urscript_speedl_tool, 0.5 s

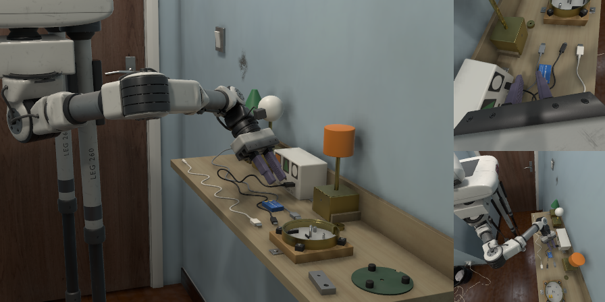R 120 454 1456, 50 71 -50, -71 1 -70, 27. Base. Camera 518, 0 26 97, 100 -1 0

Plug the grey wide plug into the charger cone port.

speedl(in_tool([0.061, 0.067, 0.123, -0.38, 0.02, 0.38]), a=5)
rq_move(193)
set_base([0.000, 0.000, 0.000])
